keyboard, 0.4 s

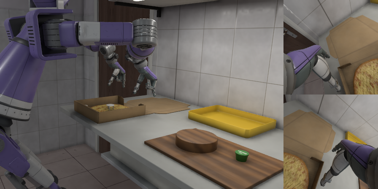R 25 264 1284, -15 98 -12, 87 19 46, 71, tips 15 -12 123, 15 105 124, 6 43 74, -10 40 66. L -136 265 1499, -15 98 -12, -68 -19 -71, 70, tips 15 13 123, 15 -101 125, 6 -44 74, -10 -40 66. Base. Camera 381, 1 21 98, 100 -3 0

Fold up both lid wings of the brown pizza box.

R> d88 f9 w16 i5 e6 l9 x1 L> d40 f9 w79 i7 q5 l7
